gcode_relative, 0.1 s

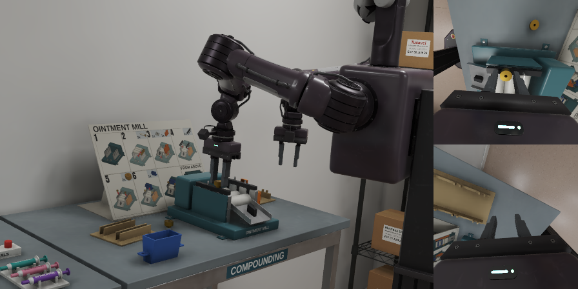R 460 -359 151, 0 0 -100, -95 -32 0, 40. L 487 39 143, 1 0 -100, 98 -21 1, 33. Base. Camera -428 1528 549, 52 -84 -17, -84 -54 8

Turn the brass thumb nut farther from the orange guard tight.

T2 G91 G1 X0.0 Y-0.1 Z0.3 A0.1 B0.0 C12.7 S33.3
